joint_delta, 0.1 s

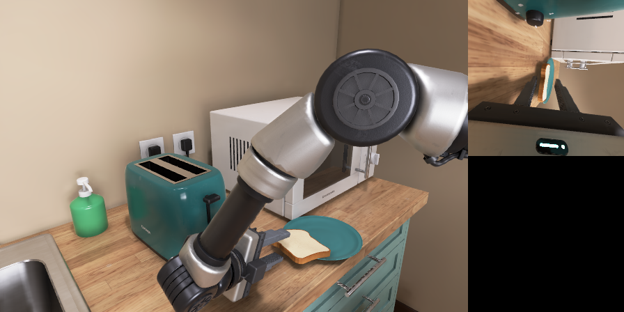R joints -30 70 7 78 -65 92 69, 528 67 40, 15 -94 -29, -6 -30 95, 48. Torso joints 281. Camera 153 505 443, 73 -61 -32, -65 -76 -3

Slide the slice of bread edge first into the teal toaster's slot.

R512483493541494477516500
